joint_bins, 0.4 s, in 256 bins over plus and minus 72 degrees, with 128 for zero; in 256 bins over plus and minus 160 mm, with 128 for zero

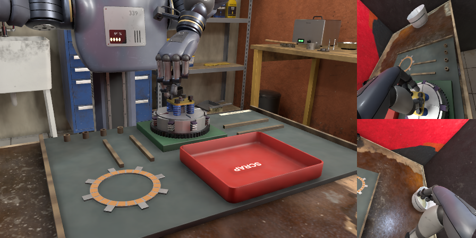R joints 107 70 -69 118 -103 106 -117, 461 -346 297, 0 0 -100, 92 -39 0, 96, tips 15 -12 123, 21 106 124, 4 106 125, -13 107 122, -28 104 102. L joints 126 31 -127 125 77 -31 50, 430 22 112, 0 1 -100, -60 80 1, 5, tips 15 -32 124, 15 -62 126, 6 -43 72, -10 -41 64, -22 -40 58. Torso joints 530. Camera 1061 -232 268, -87 38 -31, 40 92 2

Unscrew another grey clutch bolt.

128 128 128 128 128 128 128 255 128 128 128 128 128 128 128 128 128 128 128 128 128 128 128 103 139 154 114 176 113 35 13 128 128 128 128 128 128 128 128 129 128 128 128 129 128 129 127
